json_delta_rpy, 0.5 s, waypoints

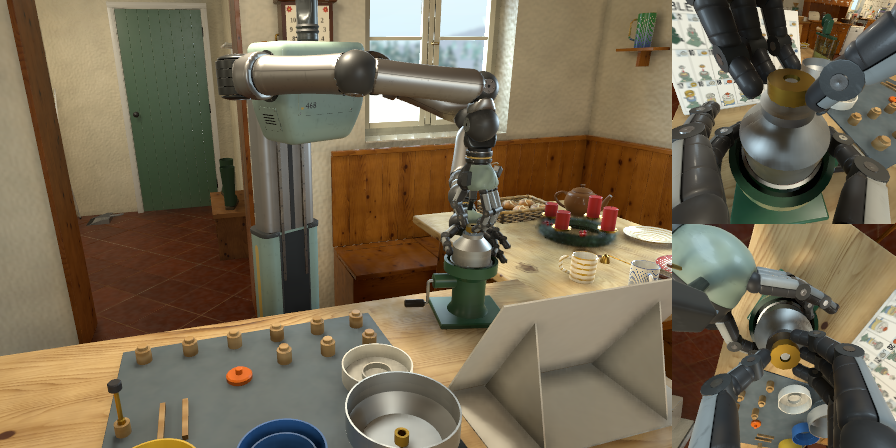R 589 84 241, 2 -3 -100, 99 10 2, 31, tips 0 -24 145, 23 16 145, 0 25 147, -23 16 145. L 588 85 171, 66 -68 -33, -72 -70 1, 84, tips 0 52 145, 23 -78 145, 0 -49 147, -23 -78 145. Base. Camera 1231 -857 607, -74 60 -31, 63 77 -2

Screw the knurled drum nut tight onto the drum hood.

{"right": {"position": {"x": 1.3, "y": 0.1, "z": 1.3}, "rotation": {"roll": -0.2, "pitch": 1.5, "yaw": 58.1}, "grip": 0.31, "thumb": {"thumb_x": 0.0, "thumb_y": -5.2, "thumb_z": 0.4}, "index": {"index_x": 0.0, "index_y": 6.2, "index_z": 0.5}, "middle": {"middle_x": 0.0, "middle_y": 5.5, "middle_z": 0.1}, "ring": {"ring_x": 0.0, "ring_y": 6.3, "ring_z": 0.5}}, "left": {"position": {"x": -0.5, "y": 0.8, "z": 0.3}, "rotation": {"roll": 0.2, "pitch": 0.1, "yaw": 0.0}, "grip": 0.55, "thumb": {"thumb_x": 0.0, "thumb_y": -23.4, "thumb_z": -1.3}, "index": {"index_x": 0.0, "index_y": -0.3, "index_z": -0.1}, "middle": {"middle_x": 0.0, "middle_y": 35.8, "middle_z": -5.9}, "ring": {"ring_x": 0.0, "ring_y": -0.1, "ring_z": -0.1}}, "base": {"forward": 0.1, "left": 0.1, "turn_left": 0.0}}
